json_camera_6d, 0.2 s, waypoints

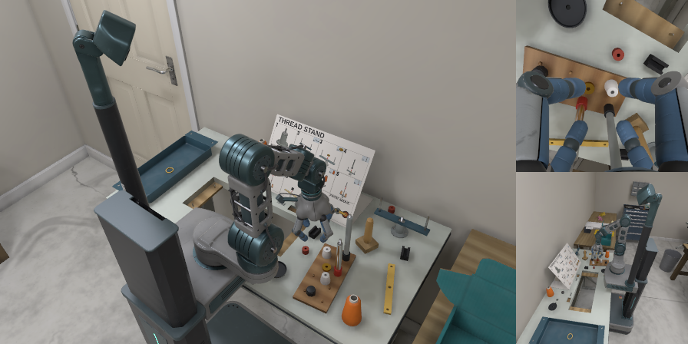R 179 183 1382, 14 74 66, 83 -45 34, 60, tips 0 -40 158, 40 0 157, 0 40 158, -40 0 157. Base. Camera 1206, -7 -76 -65
{"arm": {"position": [0.179, 0.183, 1.382], "rotation": [-0.546, -0.494, 0.676, 0.826, -0.453, 0.337], "gripper": 0.060, "thumb": [0.000, -0.040, 0.158], "index": [0.040, 0.000, 0.157], "middle": [0.000, 0.040, 0.158], "ring": [-0.040, 0.000, 0.157]}, "base": [0.000, 0.000, 0.000]}

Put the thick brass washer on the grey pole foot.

{"arm": {"position": [0.192, 0.254, 1.405], "rotation": [-0.587, -0.497, 0.640, 0.807, -0.424, 0.411], "gripper": 0.060, "thumb": [0.000, -0.040, 0.158], "index": [0.040, 0.000, 0.157], "middle": [0.000, 0.040, 0.158], "ring": [-0.040, 0.000, 0.157]}, "base": [0.000, 0.000, 0.000]}
